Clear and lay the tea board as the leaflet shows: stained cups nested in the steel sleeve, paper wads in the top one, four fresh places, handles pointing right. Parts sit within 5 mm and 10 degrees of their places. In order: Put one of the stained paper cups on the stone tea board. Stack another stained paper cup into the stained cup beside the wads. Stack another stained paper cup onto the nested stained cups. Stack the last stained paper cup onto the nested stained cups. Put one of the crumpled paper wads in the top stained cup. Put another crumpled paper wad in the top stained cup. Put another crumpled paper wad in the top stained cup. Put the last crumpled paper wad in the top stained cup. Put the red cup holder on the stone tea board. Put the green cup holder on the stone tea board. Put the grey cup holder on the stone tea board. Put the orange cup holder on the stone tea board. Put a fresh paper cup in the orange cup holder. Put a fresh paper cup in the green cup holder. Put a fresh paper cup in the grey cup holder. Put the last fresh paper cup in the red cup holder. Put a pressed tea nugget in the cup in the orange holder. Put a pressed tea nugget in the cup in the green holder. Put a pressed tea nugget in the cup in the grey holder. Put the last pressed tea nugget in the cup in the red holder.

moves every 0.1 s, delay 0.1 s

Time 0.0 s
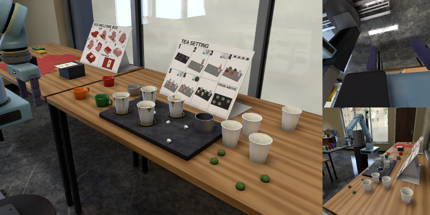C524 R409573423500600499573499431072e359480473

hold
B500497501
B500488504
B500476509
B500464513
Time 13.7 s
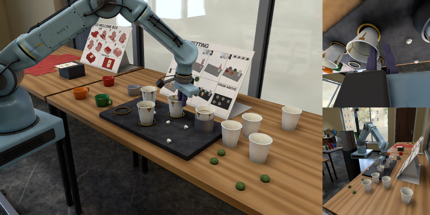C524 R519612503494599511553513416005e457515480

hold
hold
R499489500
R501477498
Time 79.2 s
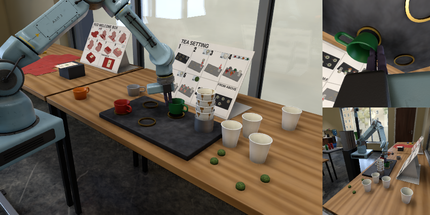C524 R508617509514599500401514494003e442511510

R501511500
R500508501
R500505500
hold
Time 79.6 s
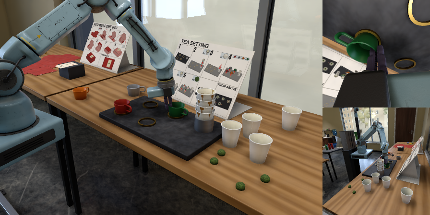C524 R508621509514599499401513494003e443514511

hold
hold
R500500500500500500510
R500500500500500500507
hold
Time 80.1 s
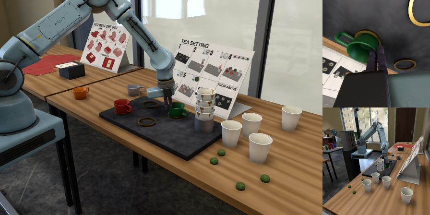C524 R508621509514599499401513494011e443514511

hold
hold
hold
R500487500
R498475503500498500500
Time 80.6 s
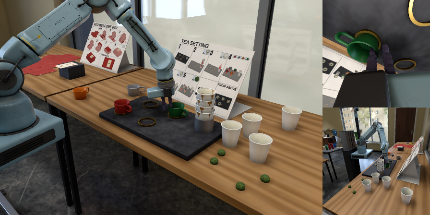C524 R509619509513599499401513494013e442512511

R488477517500490500500
R479486532500481500511
R474493540500477500500
R472496541500475500500
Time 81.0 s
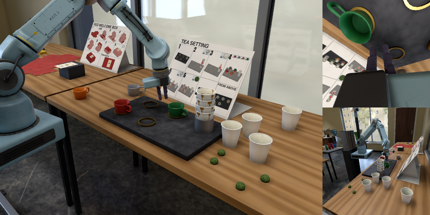C524 R500612521513599503406514470020e434505512

R472497542500475500500
R472498541500476500500
R472498542501475500500
R472498541500475501500
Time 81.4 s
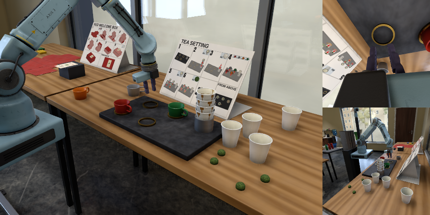C524 R488611540512599508424514437024e428502516

R472498541500476501500e491497506
R472498542501476500500
R473499541501476500500
R472502541500477500500
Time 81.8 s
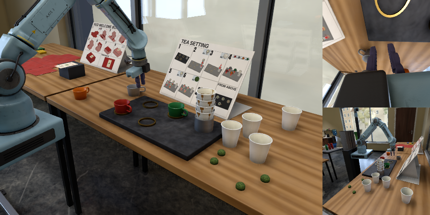C524 R476610558507599512452514413024e424502519

R472509540500481500500
R475515537500484500500
R481517527500490500500
R488515517500496500500
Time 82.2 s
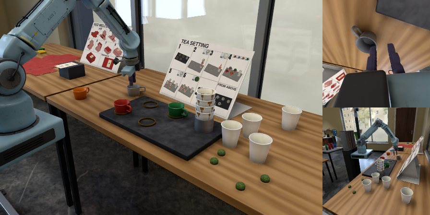C524 R465615574505599513474514404024e421507527

R494509508
R498503503
hold
hold
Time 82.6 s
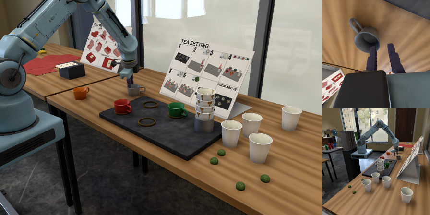C524 R463618576504599513475514404024e421509529

hold
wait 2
R500512501
R500523501
R501522500
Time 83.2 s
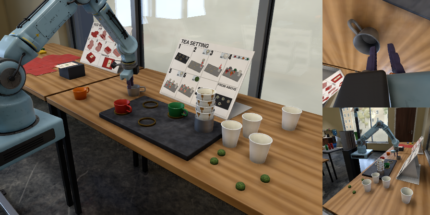C524 R463623576504599513475514404024e422512530

R500513499500500500476
R500506499
R500504499
hold
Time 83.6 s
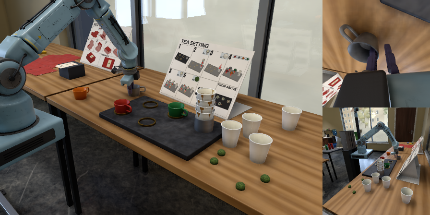C524 R464627576504599513475514404005e424514531

hold
hold
R500487500
R501475497500501500500
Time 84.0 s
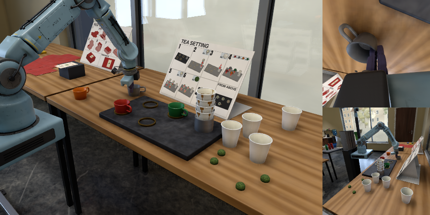C524 R464625576504599513475514404003e423513531

R507474482500510500500
R514481466500520501500
R519488457501525500500
R519493456500526500500
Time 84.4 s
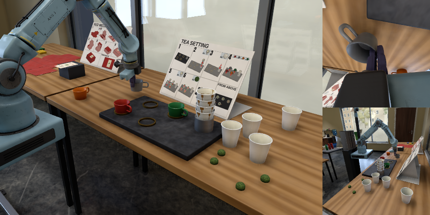C524 R469616563507599512452514413003e422504524

R519495455500526500500
R519496455500526500500
R519498455500526500500
R518500458499525500500
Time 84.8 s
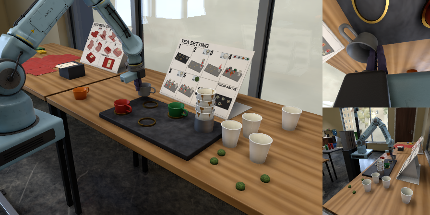C524 R477614543511599509422514439003e424501518

R514505467499519500500
R509509478500512500500
R505506489500506500500
R502501497500502500500
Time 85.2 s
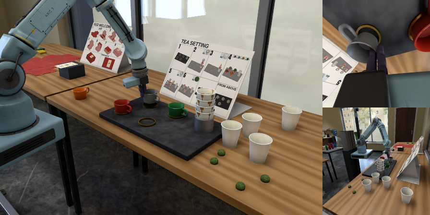C524 R482617532512599506411514457003e427502516

R500500501
hold
hold
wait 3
R500505500499499500500
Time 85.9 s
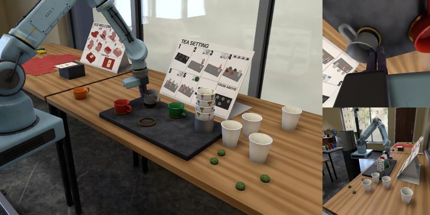C524 R482617532513599506411514457003e427502516

R500510500499498500500
R500511500499498500500
R500508499
R500504500
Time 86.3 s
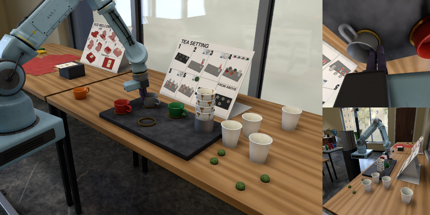C524 R482621532512599505412513455003e429504518

hold
hold
R500500500500500500510
R500500500500500500507
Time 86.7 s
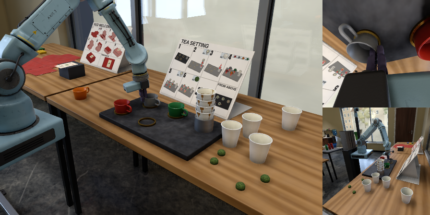C524 R482621532512599505412513455008e429505518

hold
hold
hold
hold
R500487500
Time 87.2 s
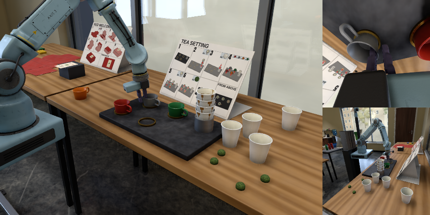C524 R482621532512599505412513455013e429505518

R497476502
R481478508500497500500
R464489515500495500511
R455496519500494500500
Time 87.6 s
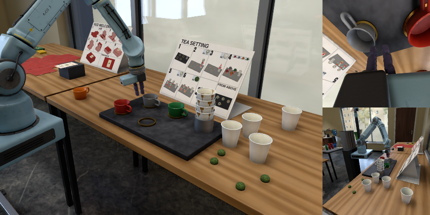C524 R474613536512599505414513451014e420498518

R453499519500493500500
R454501518500493500500
R453501518500494500500
R453501518500493501500
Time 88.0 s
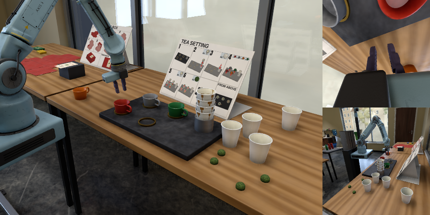C524 R453613544512599507419514443024e408494521

R454501518500493502500
R454501519499493502500
R454500519499494501500
R453501518499494501500
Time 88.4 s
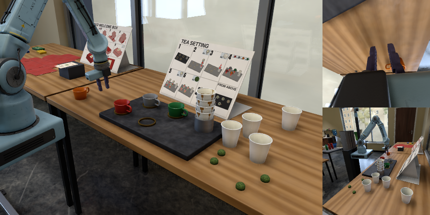C524 R432613553509599507425511435024e395492525

R453501518499493502500e473498506
R454502518499493501500e474499506
R454502519500493501500e471501507
R454504519501494500500e470503507
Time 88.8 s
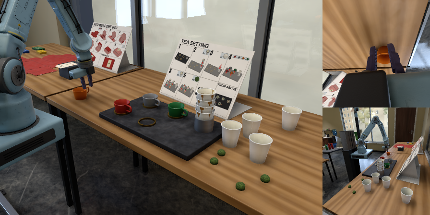C524 R411614561507600507432510427024e382492528

R457506518501494499500
R467508513502496498500
R478509510503498498500
R489506505
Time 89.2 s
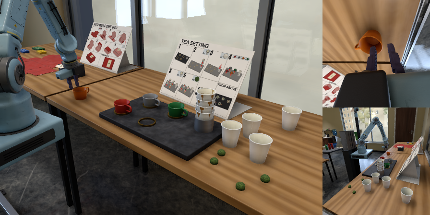C524 R396617567509599510437513424024e372494531

R496502501501499500500
hold
hold
hold
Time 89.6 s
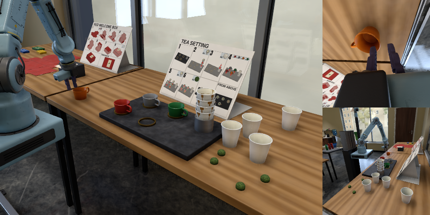C524 R395618567509599511438514423024e372494531

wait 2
R500512501
R501523502
R501521501
R499513499500500500476
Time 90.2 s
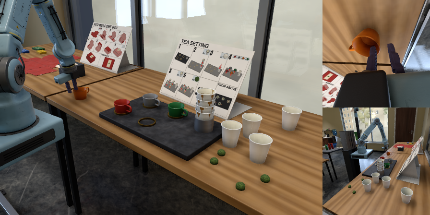C524 R396624568509599511438514423024e375499536

R498507498
hold
hold
R500500500
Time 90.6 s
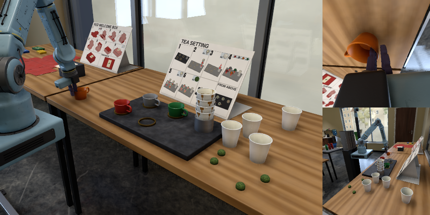C524 R395627567509599511438514423004e376500537

hold
hold
R504488497500503500500
R510476492500507500500
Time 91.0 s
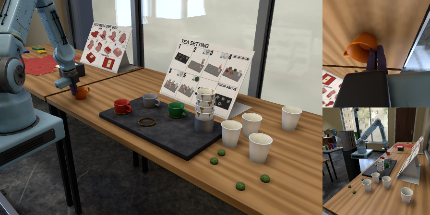C524 R395626567509599511437514423003e375499536

R522473482498514502500
R533477473497522503500
R539480469498526503500
R539481468499526501500
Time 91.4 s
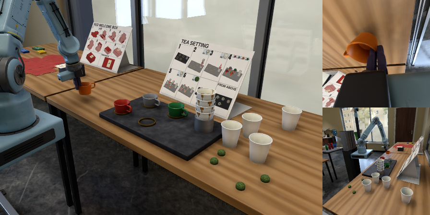C524 R407615558508599506419510442003e378491527

R541482468500526499500
R541483468501527497500
R542485468500527496500
R542487468500527497500
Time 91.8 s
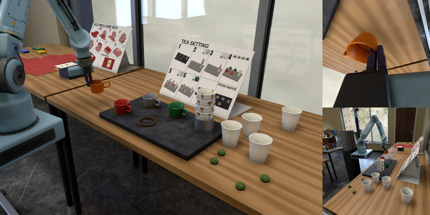C524 R425607544511599503403512479003e382487522

R542490467500528498500
R543492466500528499500
R542494468499527500500e522505502
R542496466499528500500e525507504
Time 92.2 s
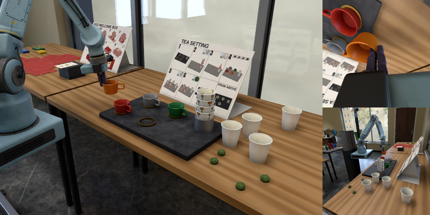C524 R444603529513599497403514521003e390488521

R542498466500528500500e526511506
R542501467500527499500e529514507
R542506467500525499500e534518507
R541512467500521500500e540521505
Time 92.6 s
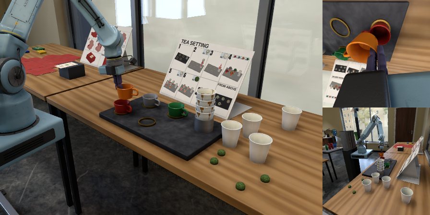C524 R462603514511599492421514559003e403494524

R538521470500516500500e544524502
R535527473500512499500
R526526479500506499500
R517520487500502500500
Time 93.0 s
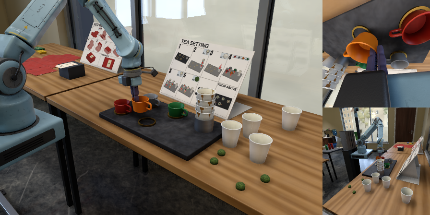C524 R478613501509599489436514576003e421504524

R508511494
R503504498
R500500500
hold
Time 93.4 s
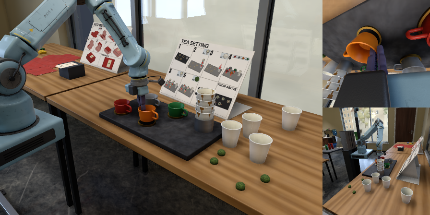C524 R482617498509599489437514576003e425507524

hold
hold
hold
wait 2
R500505500500499500500
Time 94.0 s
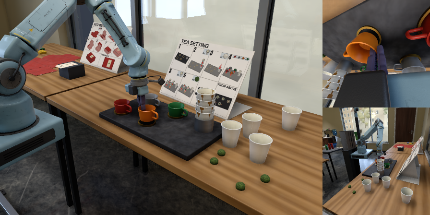C524 R482617499509599489437514576003e425507524

R500510500500498501500
R500511500
R500508500
R499504499
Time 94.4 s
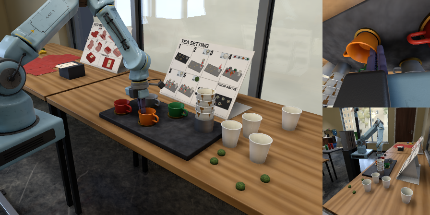C524 R482621499508599489435513575003e427509524

hold
R500500500
hold
R500500500500500500510
R500500500500500500507
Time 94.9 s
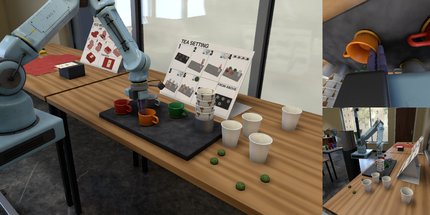C524 R482621498508599490435513575003e428509524

hold
hold
hold
hold
R500489500
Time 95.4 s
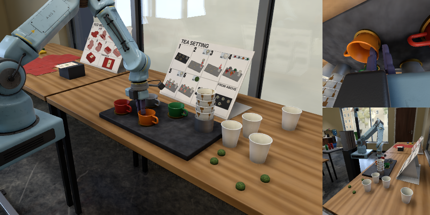C524 R482621498508599490435513575013e428509524

R500476500
R500466500
R500462501
R500467500
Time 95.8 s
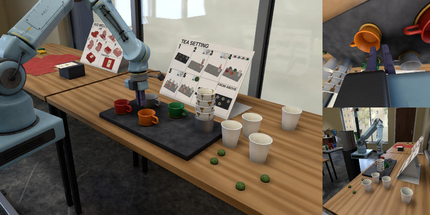C524 R482608499508599490435513575013e420502522

R500477500
R501489500
hold
hold
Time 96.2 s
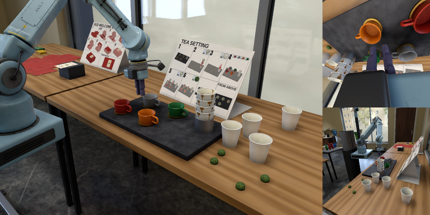C524 R482601498508599490435513575013e417499521

R500500500
hold
B499494494
B497482484
B495469473
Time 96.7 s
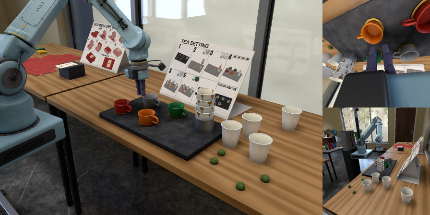C524 R485601494508599489437513576013e421499518

R501501499500500500500 B494458464
B494449456
B495444452
B497441450
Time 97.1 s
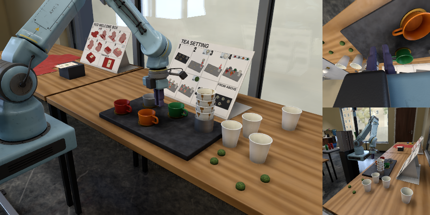C524 R506601463506599488447513584013e445499496

B499441449
B501444452
B503451458
B504461466
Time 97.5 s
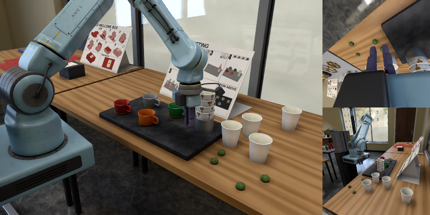C524 R527601428505599488460513591013e471499469

B504476476
B502492487
hold
R499499500
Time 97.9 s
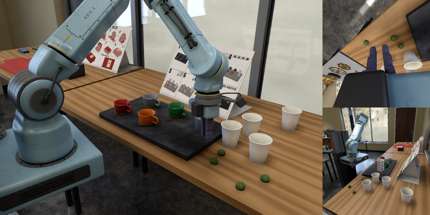C524 R532601418504599487464513592013e478499462

hold
hold
hold
R512501506500492500511
R525503514500484500500
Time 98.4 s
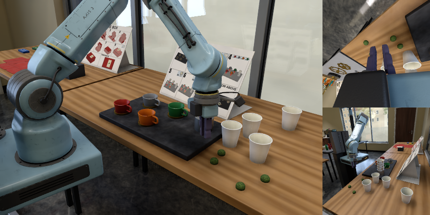C524 R532601418504599487463513592013e479499462

R534505519500478500500
R540505522500474500500
R543505524501472500500
R543506524501472500500
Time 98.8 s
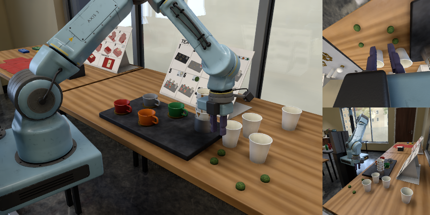C524 R548603427508599490433513573024e486505460

R543507524501473499500
R543509524501475499500
R535511519500481500500
R524512513500488500500
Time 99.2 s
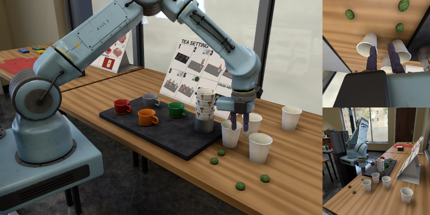C524 R567607438512599494410513542024e495514457

R512508507
R503502502
hold
hold
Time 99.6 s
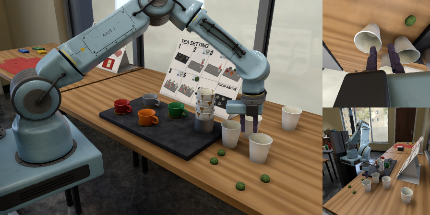C524 R571609440512599495407513535024e496517457

hold
hold
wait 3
R500512499
R501523499
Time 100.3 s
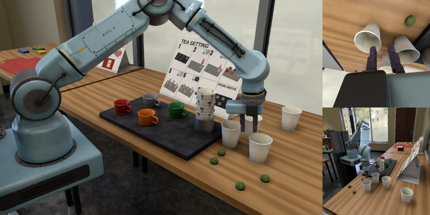C524 R571611440512599495408513536024e497518457

R500522500
R499513501500499500476
R498507501
hold
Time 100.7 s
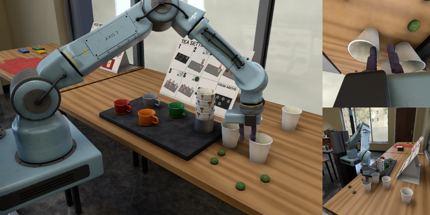C524 R571618440512599495407513535013e499521457

R500501500
hold
hold
R496488501
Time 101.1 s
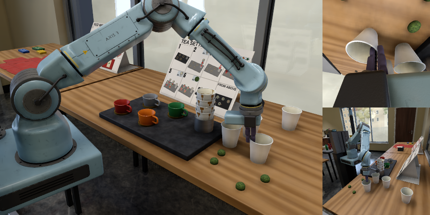C524 R571618440512599495407513535003e499521457

R489476502500499500500
R473473505500497500500
R459477508500496500500
R452478510500495500500
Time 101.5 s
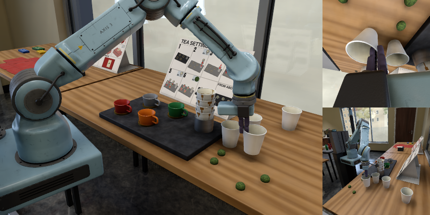C524 R560608442513599496406513531003e490509459

R452480510500494500500
R452482510500494501500
R451482511500495501500
R451483513500495500500
